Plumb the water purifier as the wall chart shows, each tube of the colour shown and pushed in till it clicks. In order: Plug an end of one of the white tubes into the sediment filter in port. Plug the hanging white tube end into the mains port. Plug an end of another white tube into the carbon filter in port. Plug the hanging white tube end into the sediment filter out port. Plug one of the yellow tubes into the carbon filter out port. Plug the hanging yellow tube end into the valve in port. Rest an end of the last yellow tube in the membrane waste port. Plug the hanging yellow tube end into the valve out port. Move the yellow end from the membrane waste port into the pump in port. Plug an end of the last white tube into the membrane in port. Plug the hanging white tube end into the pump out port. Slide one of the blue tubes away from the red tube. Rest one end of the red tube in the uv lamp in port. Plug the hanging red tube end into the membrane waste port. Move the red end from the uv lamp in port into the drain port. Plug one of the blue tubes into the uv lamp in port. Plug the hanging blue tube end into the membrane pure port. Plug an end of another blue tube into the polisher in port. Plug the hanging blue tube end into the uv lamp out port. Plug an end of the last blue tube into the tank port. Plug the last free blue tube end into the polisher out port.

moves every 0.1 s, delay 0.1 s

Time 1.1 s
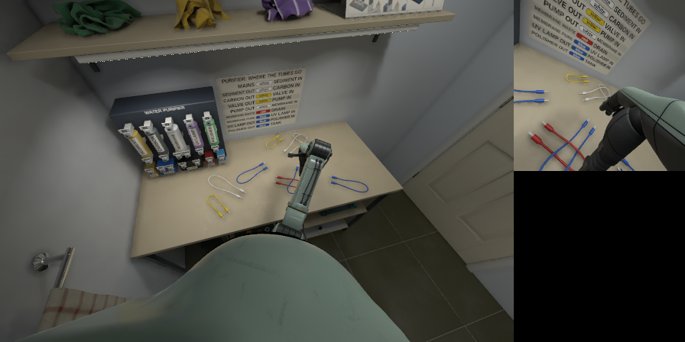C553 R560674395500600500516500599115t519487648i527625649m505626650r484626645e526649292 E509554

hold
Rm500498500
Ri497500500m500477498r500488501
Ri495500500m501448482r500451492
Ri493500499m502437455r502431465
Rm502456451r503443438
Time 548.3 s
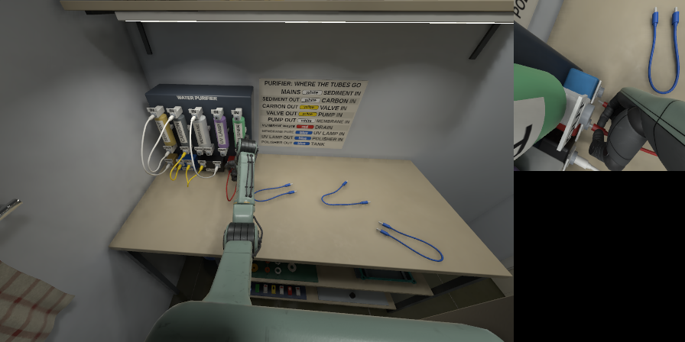C543 R467654420425553539556582496000t524542629i525567631m508554576r486551567e490626313 E414543

R500499500503505492500
R501499500503503492500
R501498500501502491500
R501498501500502491500
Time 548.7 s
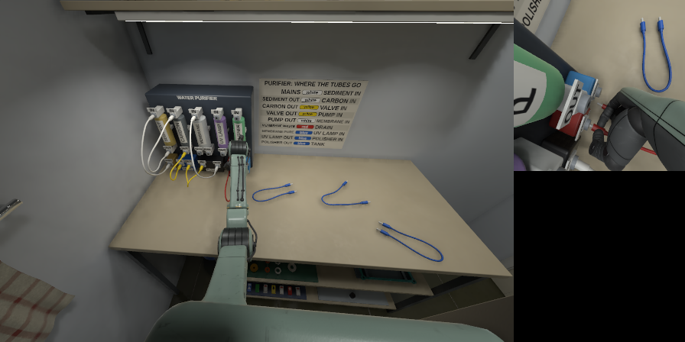C543 R467654420434560545566575496000t524542629i525567631m508554576r486551567e486628311 E414543

R501499501500502491500
R501498500501501492500
R501498500501501495500
R501499501500501498500
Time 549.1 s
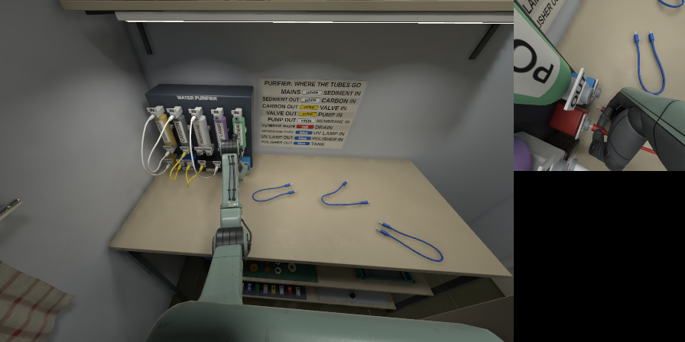C543 R467654420442567546574567495000t524542629i525567631m508554576r486551567e483627311 E414543

hold
hold
hold
hold
hold
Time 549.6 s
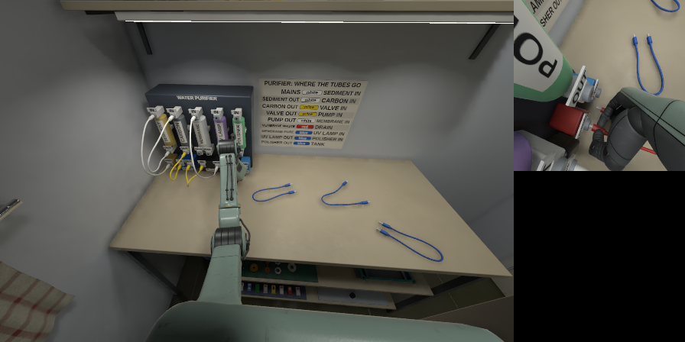C543 R467654420444568547575566494000t524542629i525567631m508554576r486551567e482627311 E414543

hold
R501498501500500495500
R501497502500501491500
R501497502501501489500
R501497503501501490500
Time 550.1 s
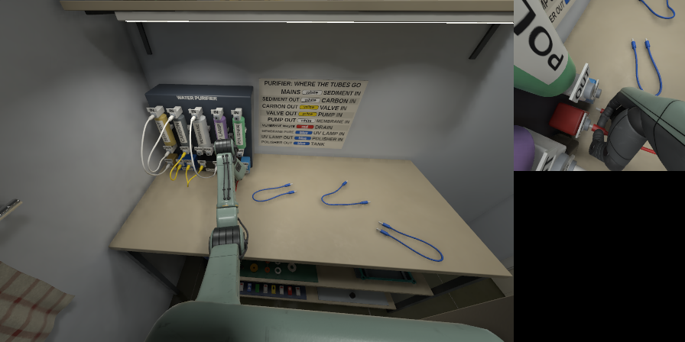C543 R468654420449572546580560494000t524542629i525567631m508554576r486551567e480627312 E414543

R500497507500501494500
R500497512
R500496517501500499500t503527482i506474480
R499497519
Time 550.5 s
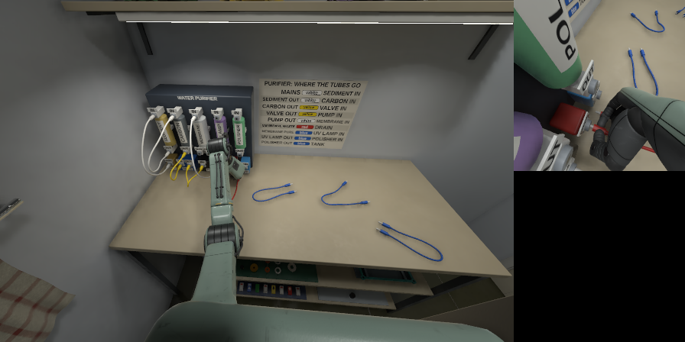C543 R468654422456577547585552493000t522542629i524567631m508554576r486551567e477625314 E414543

R496496515
R494495513
R494496511
R494496511
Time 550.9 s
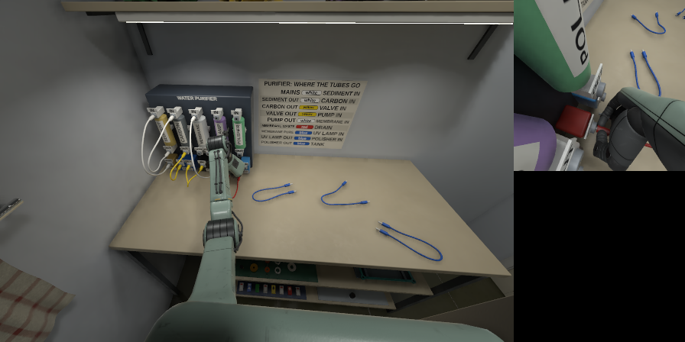C543 R468654424457578547585551492000t518544627i524569632m508554576r486551567e477622316 E414543

hold
hold
R496497508
R498499505
R500500502
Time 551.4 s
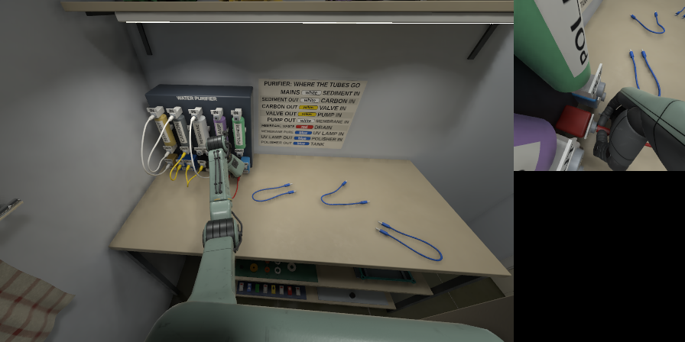C543 R467654424458577547585552492000t518544627i524569632m508554576r486551567e476622315 E414543

R501501499
R501502498
hold
hold
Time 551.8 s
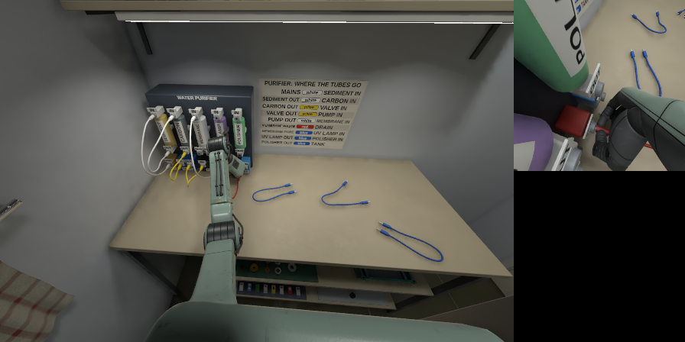C543 R468654423457577548585552494000t519544628i525568632m508554576r486551567e477624314 E414543

R501501499
hold
hold
R500500500
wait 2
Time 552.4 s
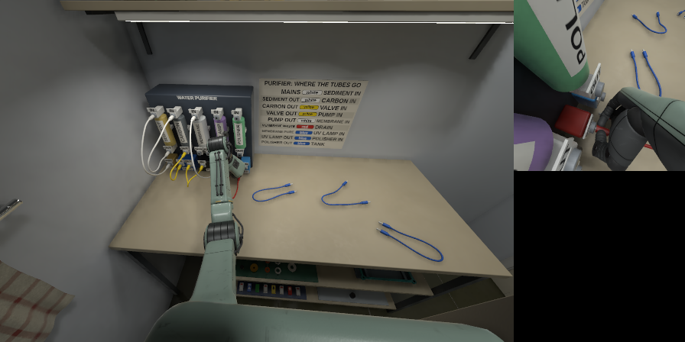C543 R468654423457577547585552494000t519543628i525568632m508554576r486551567e477623314 E414543

hold
R500500500500500500500
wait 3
Rt505519489i504480487
R501501500t501506497i501493497
Rt500499500i500500501
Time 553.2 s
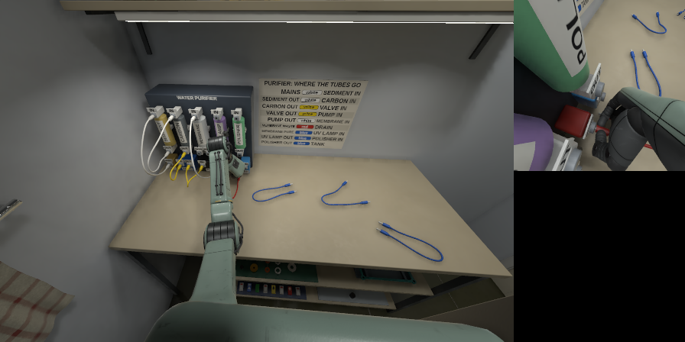C543 R468654423457577547585552493000t519543628i525568632m508554576r486551567e477623314 E414543

R501501500i500501500
Rt500499500i500501500
Ri500501499
Rt501498500i500504500
Rt502494500i499509499m500499504r500498504
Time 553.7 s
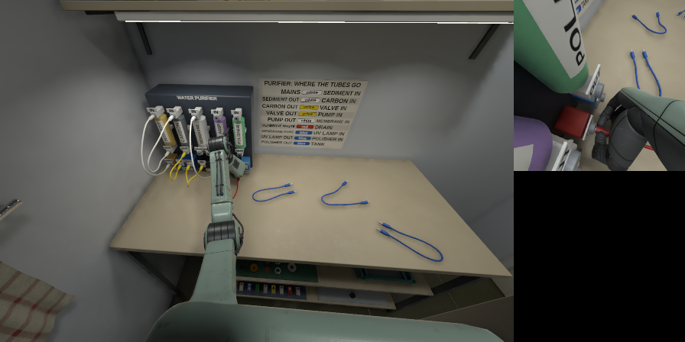C543 R468654423457577547585552493002t519540628i525570632m508554576r486551567e477623314 E414543

Rt503493501i499507499m500498508r501497507
Rt503495501i499503499m500498509r501497508
Rt502500501m500500507r500499507
Rt501503500m500501505r500500505
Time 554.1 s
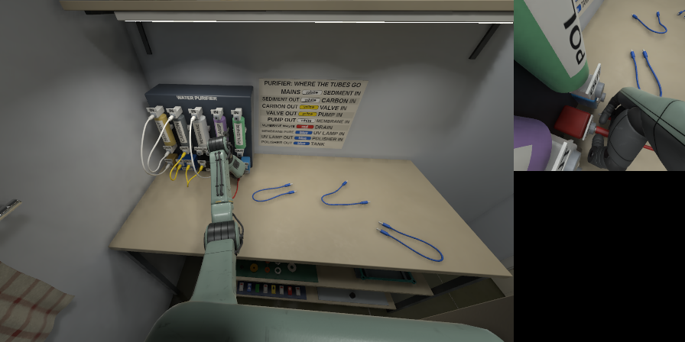C543 R468654423457577547585552493011t522534629i523577631m508552586r487548576e477623314 E414543

R500500499500500501500m500501504
R499501497498500505500r500500502
R499501495495500508500m500500501
R499500495494500510500
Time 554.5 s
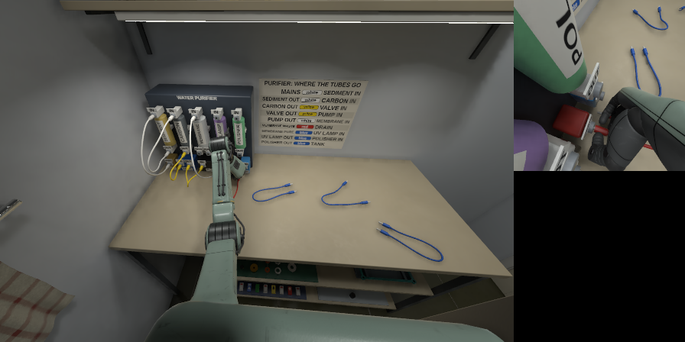C543 R468655422453576545583556492009t522537629i523577631m508553589r487548579e478623314 E414543

R499500495494500509500
R500500497496500505500
hold
hold
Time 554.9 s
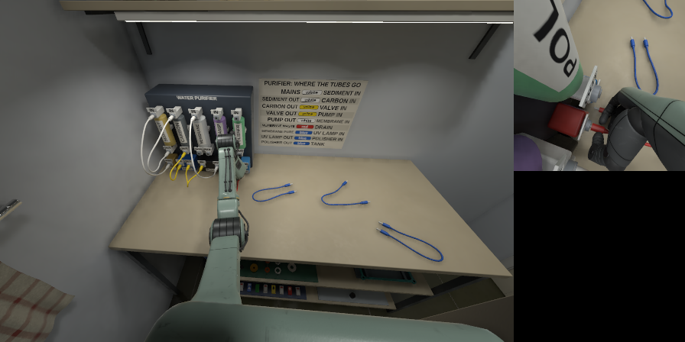C543 R467655420446574540577563488009t522537629i523577631m508553589r487548580e481621316 E414543

Rt500499500
Rt500502500i501496500
Rt500504500i501495500
Ri501495500
Ri500495500
Rt500497500i500495500
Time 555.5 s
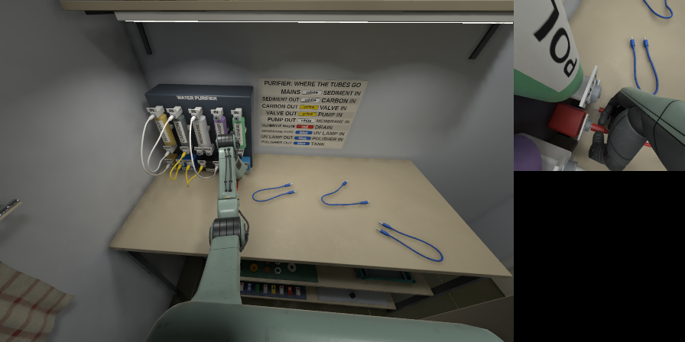C543 R467655420446574540577563488004t522539629i524572631m508553589r487548580e481621316 E414543

Ri501495500
Rt500506497i501494497r500500499
Rt502518491i503486490m500500497r500500497
Rt503527485i505478483m500500496r500500496
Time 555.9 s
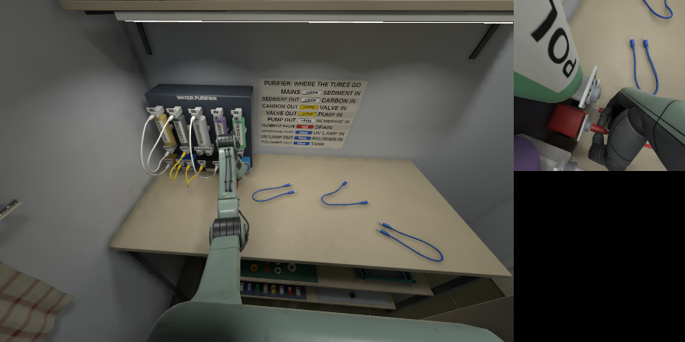C543 R467655420446574540577563488003t522538628i525568631m508553589r487548580e481621316 E414543

Rt503526485i505477483m500500496r500500496
Rt504526485i506475483m500500496r500500496
Rm500500496r500500497
Rt504526485i506475483m500500496r500501497
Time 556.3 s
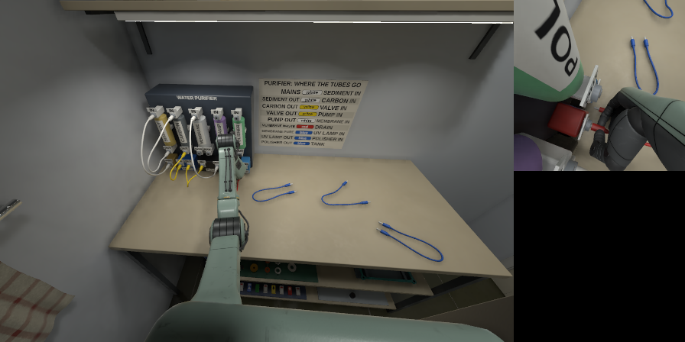C543 R467655420446574540577563488000t522542627i525567630m508553584r487548574e481621316 E414543

Rm500500496r500501497
hold
Rt504526484m500500497r500501497
hold
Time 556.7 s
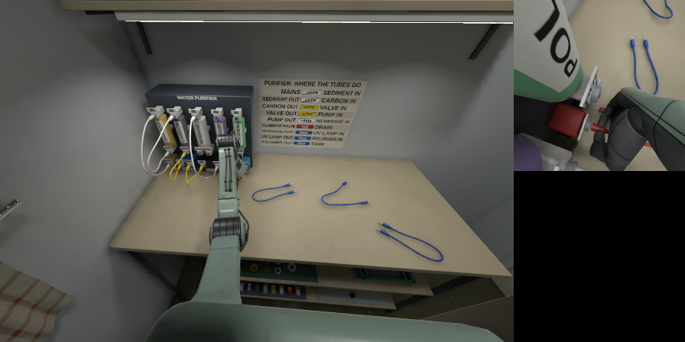C543 R467655420446574540577563488000t522542628i525567630m508553579r487549571e481621316 E414543

Rm500501497r500501498
hold
Rr500502499
hold
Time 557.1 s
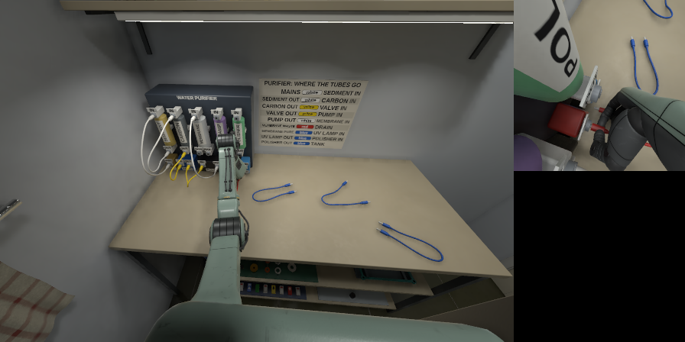C543 R467655420446574540577563488000t522542628i525567630m508554576r487552567e481621316 E414543

hold
R500500498
R500500497
R500500494
R499500490
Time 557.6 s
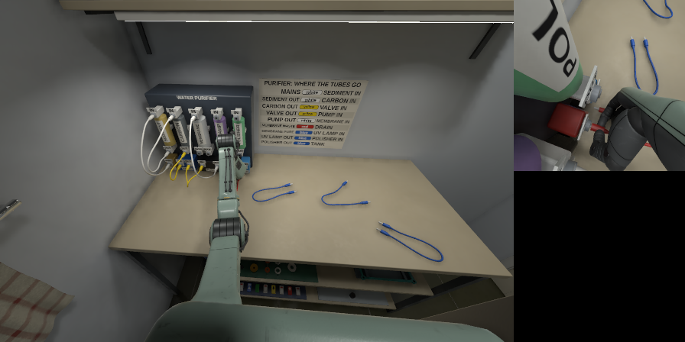C543 R467655420446574540577563488000t523542628i525567630m508554576r487552567e481621315 E414543

R499497485
R499491482501500500500
R499483483502500501500
R498477483502499502500
